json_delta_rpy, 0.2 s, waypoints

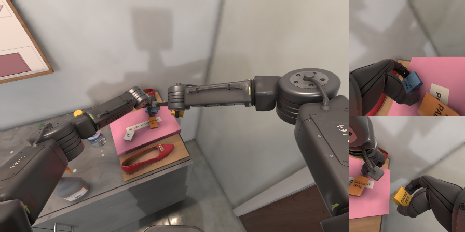R 566 -3 951, 0 0 -100, 99 -13 0, 31, tips 14 18 104, 20 63 105, 5 62 105, -8 36 47, -18 35 43. L 660 129 852, 0 0 -100, -99 17 0, 52, tips 13 -7 105, 20 -72 106, 5 -72 105, -8 -34 56, -18 -32 50. Base. Head 2 51. Camera 131 2 1467, 62 2 -78, 3 -100 0

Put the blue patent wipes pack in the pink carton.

{"right": {"position": {"x": 0.2, "y": 0.3, "z": 0.0}, "grip": 0.21, "thumb": {"thumb_x": 0.2, "thumb_y": 10.2, "thumb_z": -2.1}, "index": {"index_x": -0.4, "index_y": -3.1, "index_z": -0.5}, "middle": {"middle_x": -0.2, "middle_y": -7.5, "middle_z": -2.0}, "ring": {"ring_x": -0.1, "ring_y": 0.1, "ring_z": -0.2}, "little": {"little_x": 0.3, "little_y": 0.0, "little_z": 0.0}}, "left": {"position": {"x": 0.4, "y": 0.3, "z": -0.1}, "rotation": {"roll": 0.0, "pitch": 0.2, "yaw": 0.0}, "grip": 0.58, "thumb": {"thumb_x": 0.0, "thumb_y": -5.0, "thumb_z": 0.0}, "index": {"index_x": 0.0, "index_y": 4.0, "index_z": 0.0}, "middle": {"middle_x": 0.0, "middle_y": 5.1, "middle_z": 0.0}, "ring": {"ring_x": 0.0, "ring_y": -0.2, "ring_z": 0.0}, "little": {"little_x": 0.0, "little_y": -0.1, "little_z": -0.5}}, "base": {"forward": -0.2, "left": 0.1, "turn_left": 0.0}, "head": {"pan": 0.0, "tilt": -0.1}}
